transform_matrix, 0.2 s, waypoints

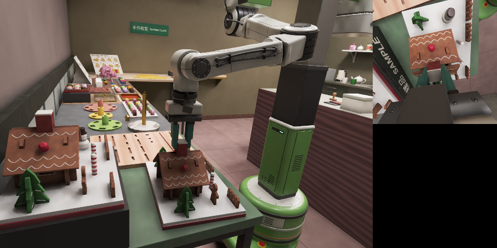R 690 318 144, 0 0 -100, -100 9 0, 30. Base. Camera 927 888 404, -38 -87 -31, -92 38 7
matrix: -0.092 -0.996 0.003 0.690 -0.996 0.092 0.004 0.318 -0.005 -0.002 -1.000 0.144; gripper: 0.030
base: 0.000 0.000 0.000

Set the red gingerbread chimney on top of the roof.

matrix: -0.092 -0.996 0.002 0.690 -0.996 0.092 0.004 0.318 -0.004 -0.002 -1.000 0.144; gripper: 0.044
